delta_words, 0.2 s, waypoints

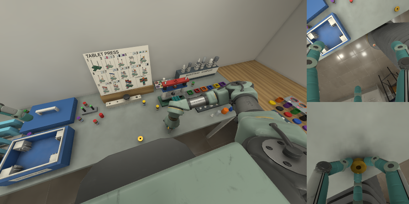R 116 665 303, 0 100 0, 69 0 -73, 27, tips 0 -20 146, 20 11 146, -19 11 146. L -408 231 109, 0 100 0, 95 0 32, 142, tips 0 82 147, 71 -41 147, -71 -41 147. Base. Camera 682, 0 78 63, 100 0 0

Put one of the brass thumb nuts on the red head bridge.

R up 27 away 3 ccw 2 close 15t500514494i482489490m518489490 L right 0 B500500500
